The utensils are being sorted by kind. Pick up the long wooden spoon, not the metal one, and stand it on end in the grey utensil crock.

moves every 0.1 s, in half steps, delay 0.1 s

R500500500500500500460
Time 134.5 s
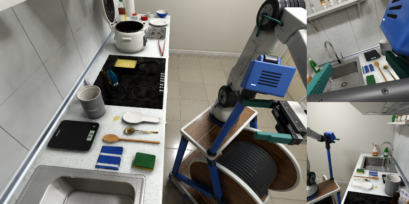C546 R566583317402507516517508598110

R496496494500500498460
R490486484500500496460
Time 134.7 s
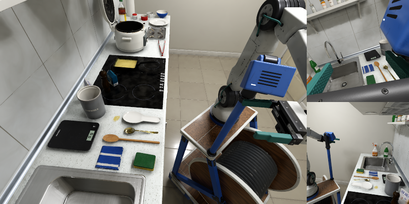C546 R566583317402507516517508598110

R478474468500498494460
R466460452500498490464
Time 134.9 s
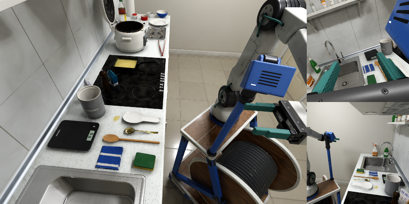C546 R563580313402510516516507598070

R454446438500498486500
R442438430500496482500
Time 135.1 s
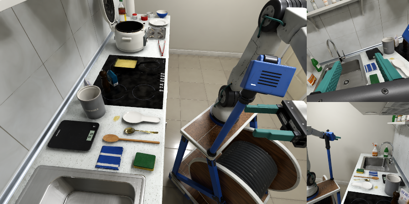C546 R560576309402514515517507598070

R432434434500496482500
R426432438498496482500
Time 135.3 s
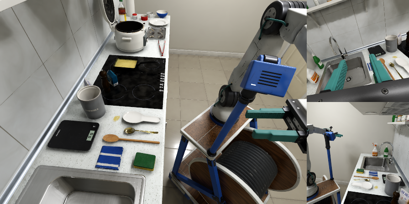C546 R551567299404523514516505599042

R418436448498496482500
R410438457500496484500
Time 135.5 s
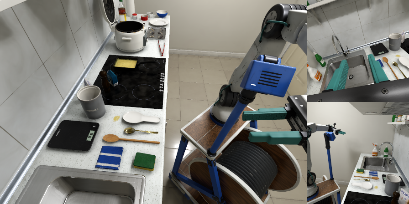C546 R542560293405530513515505599042

R402448477500496484500
R394464499500496482500
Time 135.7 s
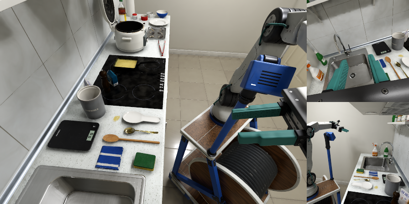C546 R534555290407534512515504599042

R394486527498496482500
R402512549498496482500
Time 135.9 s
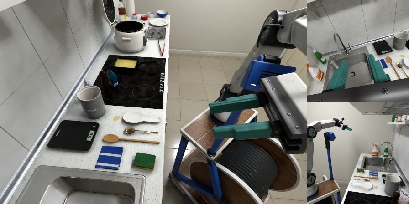C546 R519552292410543511513503599042

R418534570500496482500
R436558578500496482500
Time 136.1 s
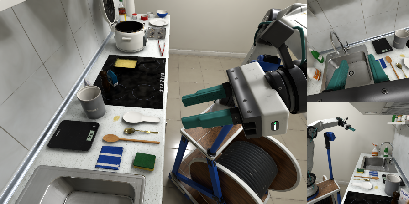C546 R510556299413549510512502599042

R454570584500498482500
R466580582500498482500
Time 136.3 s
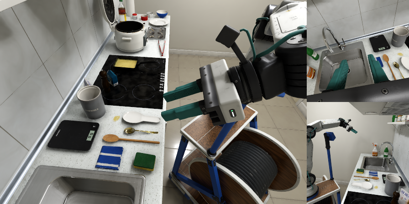C546 R505562306416553509511502599042

R474588578498496482500
R482592576498496482500
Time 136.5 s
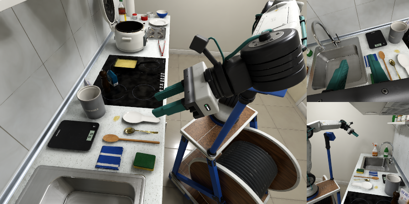C546 R501574317421560507510501600042

R488596574500498482500
R492600570500498480500
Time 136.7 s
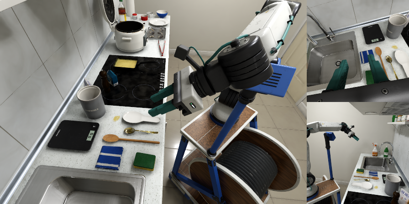C546 R499582324424564506509501600042

R492602566500498484500
R494602564500498490500
